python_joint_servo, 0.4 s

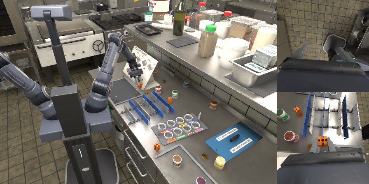R joints 21 24 -25 103 -41 69 137, 217 -524 134, -60 -19 -78, -38 92 7, 27. L joints 2 -15 -23 115 -25 71 -1, 259 401 254, 1 0 -100, 29 -96 0, 110. Torso joints 578. Base. Camera -1056 -178 1009, 78 -20 -59, -26 -97 0
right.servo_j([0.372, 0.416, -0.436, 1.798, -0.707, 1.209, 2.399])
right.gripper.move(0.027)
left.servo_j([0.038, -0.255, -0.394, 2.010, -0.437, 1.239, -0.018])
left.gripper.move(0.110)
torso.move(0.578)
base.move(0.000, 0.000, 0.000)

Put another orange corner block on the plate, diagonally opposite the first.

right.servo_j([0.280, 0.584, -0.449, 1.707, -0.680, 1.358, 2.626])
right.gripper.move(0.019)
